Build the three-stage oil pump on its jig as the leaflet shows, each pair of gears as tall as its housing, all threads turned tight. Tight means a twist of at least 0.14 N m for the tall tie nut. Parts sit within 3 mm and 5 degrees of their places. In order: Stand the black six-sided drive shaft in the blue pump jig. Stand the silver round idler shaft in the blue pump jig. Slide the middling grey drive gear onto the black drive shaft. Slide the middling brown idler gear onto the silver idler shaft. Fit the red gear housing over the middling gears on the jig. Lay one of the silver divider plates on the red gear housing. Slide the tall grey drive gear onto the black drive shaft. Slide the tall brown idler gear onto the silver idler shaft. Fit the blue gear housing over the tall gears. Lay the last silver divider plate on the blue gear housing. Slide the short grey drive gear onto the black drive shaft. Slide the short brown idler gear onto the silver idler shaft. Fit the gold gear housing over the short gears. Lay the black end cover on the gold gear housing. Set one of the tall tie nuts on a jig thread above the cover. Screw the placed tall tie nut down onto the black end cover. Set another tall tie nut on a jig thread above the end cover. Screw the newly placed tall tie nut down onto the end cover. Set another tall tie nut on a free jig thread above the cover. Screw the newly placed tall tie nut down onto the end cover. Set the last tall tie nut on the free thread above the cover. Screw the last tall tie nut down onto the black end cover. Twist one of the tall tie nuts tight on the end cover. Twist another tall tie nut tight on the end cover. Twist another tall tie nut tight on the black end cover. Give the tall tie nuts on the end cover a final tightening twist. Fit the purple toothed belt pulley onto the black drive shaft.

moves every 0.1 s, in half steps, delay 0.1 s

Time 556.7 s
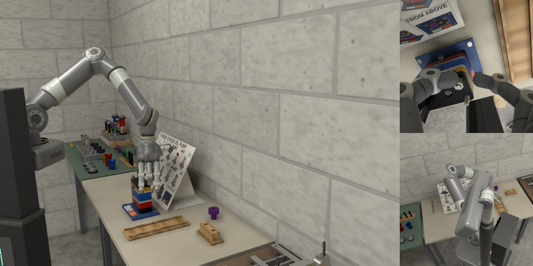C512 R448624605500600500508500400018t500478658i530623659m500519660r470623659e387497657

R498500508t500501499
Rt500499501
Rt500498501
R500500504
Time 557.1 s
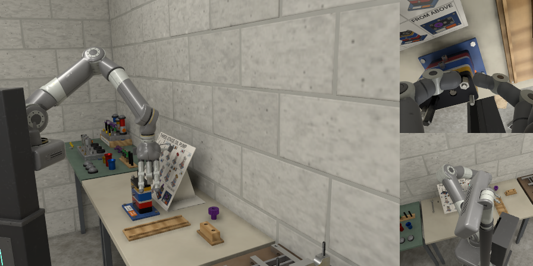C512 R447624606500600500508500400016t500480657i530623659m500519660r470623659e386497659

R500500516
R496500524
R486500514
R476500500m500499500
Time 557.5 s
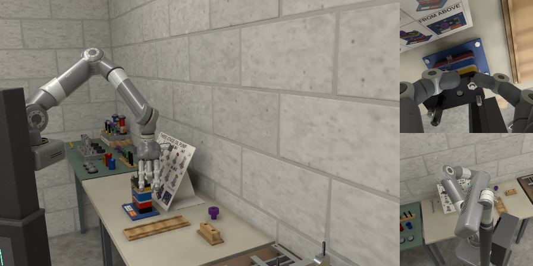C512 R447624609500600500508499400019t500479658i530623659m500521660r470623659e385497660

R466502498
R468502500m500495499
R486500478
R502500454m500494498
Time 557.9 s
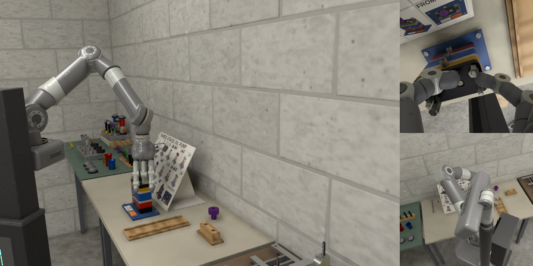C512 R441624608500600500508500400020t500479658i530623659m500521661r470623659e382495660

R514500464m500498499
R522500492m500501500
R532500498
R532500498t500506498
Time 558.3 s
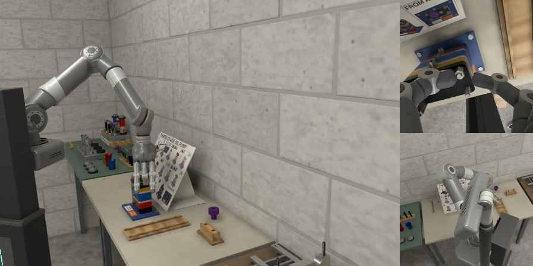C512 R444624604500600500509500400021t500474660i530623659m500518660r470623658e386495657

R518500518t500507497
R498500542
R484500536t500503499
R478500510t500499500
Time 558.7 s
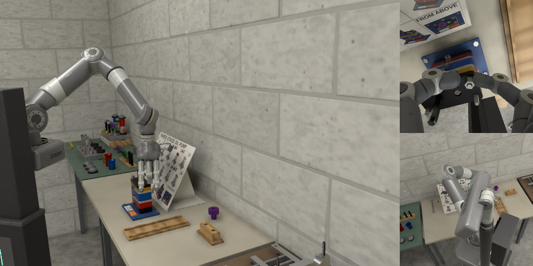C512 R447624609500600499508499400019t500480657i530623659m500521661r470623658e385497659

R472502500
R470500498m500494498
R484500478
R502500454m500494498
